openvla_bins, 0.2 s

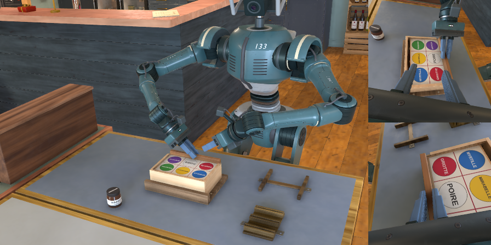R 40 123 1590, 67 74 -2, -45 39 -80, 12. L 95 77 1413, -57 36 74, 67 -33 67, 50. Base. Camera 840, -5 -92 -40

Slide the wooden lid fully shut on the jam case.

125 130 123 128 128 128 0 128 128 128 128 128 128 116 128 128 128
